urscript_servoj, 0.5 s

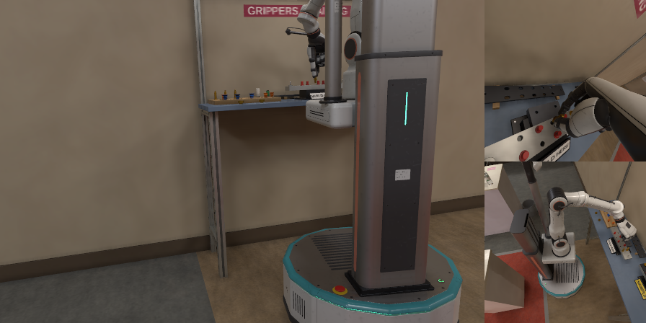R joints -13 -1 121 -60 52 70, 579 19 977, 3 -3 -100, 76 -65 4, 0, tips 29 53 178, 31 79 176, 8 57 91, -14 53 83, -30 53 78. Torso joints 456. Base. Camera -1203 552 934, 97 -7 -21, -9 -100 -5
servoj([-0.2354, -0.0251, 2.1131, -1.0510, 0.9135, 1.2135])
rq_move(255)
set_thumb([0.029, 0.053, 0.178])
set_index([0.031, 0.079, 0.176])
set_middle([0.008, 0.057, 0.091])
set_ring([-0.014, 0.053, 0.083])
set_little([-0.030, 0.053, 0.078])
set_torso([0.456])
set_base([0.000, 0.000, 0.0000])

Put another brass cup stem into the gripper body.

servoj([-0.2140, -0.0027, 2.0949, -0.9856, 0.9012, 1.1587])
set_thumb([0.032, 0.076, 0.170])
set_index([0.029, 0.062, 0.169])
set_ring([-0.014, 0.053, 0.084])
set_little([-0.029, 0.053, 0.078])
set_base([0.000, 0.000, 0.0001])
